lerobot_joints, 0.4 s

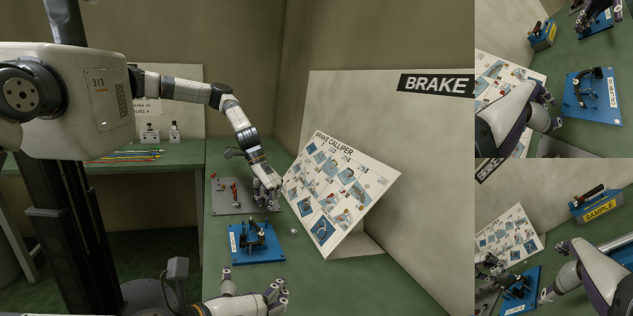R joints -2 40 -4 93 105 -37 6, 538 -264 84, 18 91 -36, 98 -20 0, 96, tips 15 -12 123, 21 106 124, 4 106 125, -13 107 122, -28 104 102. L joints 81 27 -104 92 59 -40 37, 573 9 79, -1 0 -100, -72 69 1, 13, tips 15 -27 124, 16 -66 125, 6 -43 74, -10 -40 65, -21 -39 59. Torso joints 789. Base. Camera 520 -575 474, -6 93 -37, 100 8 2
{"right_j1.pos": -2.2, "right_j2.pos": 40.3, "right_j3.pos": -4.4, "right_j4.pos": 93.2, "right_j5.pos": 104.9, "right_j6.pos": -36.6, "right_j7.pos": 5.8, "right_grip.pos": 100, "right_thumb_x.pos": 15.0, "right_thumb_y.pos": -12.1, "right_thumb_z.pos": 123.1, "right_index_x.pos": 21.1, "right_index_y.pos": 105.7, "right_index_z.pos": 124.2, "right_middle_x.pos": 4.0, "right_middle_y.pos": 106.3, "right_middle_z.pos": 125.3, "right_ring_x.pos": -12.5, "right_ring_y.pos": 106.7, "right_ring_z.pos": 121.6, "right_little_x.pos": -28.1, "right_little_y.pos": 104.4, "right_little_z.pos": 102.2, "left_j1.pos": 80.9, "left_j2.pos": 27.3, "left_j3.pos": -104.3, "left_j4.pos": 92.5, "left_j5.pos": 59.1, "left_j6.pos": -40.1, "left_j7.pos": 36.7, "left_grip.pos": 13, "left_thumb_x.pos": 15.3, "left_thumb_y.pos": -27.1, "left_thumb_z.pos": 124.0, "left_index_x.pos": 15.6, "left_index_y.pos": -65.9, "left_index_z.pos": 124.7, "left_middle_x.pos": 6.4, "left_middle_y.pos": -43.5, "left_middle_z.pos": 73.5, "left_ring_x.pos": -10.1, "left_ring_y.pos": -40.1, "left_ring_z.pos": 65.4, "left_little_x.pos": -21.5, "left_little_y.pos": -39.2, "left_little_z.pos": 59.0, "t1.pos": 789.3, "forward.pos": 0.0, "left.pos": 0.0, "turn_left.pos": 0.0}

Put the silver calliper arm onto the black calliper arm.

{"right_j1.pos": -2.2, "right_j2.pos": 40.3, "right_j3.pos": -4.4, "right_j4.pos": 93.1, "right_j5.pos": 104.8, "right_j6.pos": -36.6, "right_j7.pos": 5.7, "right_grip.pos": 100, "right_thumb_x.pos": 14.9, "right_thumb_y.pos": -12.0, "right_thumb_z.pos": 123.1, "right_index_x.pos": 21.1, "right_index_y.pos": 105.6, "right_index_z.pos": 124.3, "right_middle_x.pos": 3.9, "right_middle_y.pos": 106.3, "right_middle_z.pos": 125.3, "right_ring_x.pos": -12.6, "right_ring_y.pos": 106.7, "right_ring_z.pos": 121.6, "right_little_x.pos": -28.2, "right_little_y.pos": 104.3, "right_little_z.pos": 102.2, "left_j1.pos": 82.8, "left_j2.pos": 31.5, "left_j3.pos": -105.9, "left_j4.pos": 87.3, "left_j5.pos": 88.8, "left_j6.pos": -35.8, "left_j7.pos": -7.7, "left_grip.pos": 2, "left_thumb_x.pos": 15.7, "left_thumb_y.pos": -34.3, "left_thumb_z.pos": 122.5, "left_index_x.pos": 15.9, "left_index_y.pos": -58.3, "left_index_z.pos": 123.3, "left_middle_x.pos": 6.5, "left_middle_y.pos": -43.4, "left_middle_z.pos": 69.9, "left_ring_x.pos": -10.0, "left_ring_y.pos": -40.6, "left_ring_z.pos": 61.7, "left_little_x.pos": -20.2, "left_little_y.pos": -39.2, "left_little_z.pos": 55.7, "t1.pos": 789.9, "forward.pos": 0.0, "left.pos": 0.0, "turn_left.pos": 0.0}
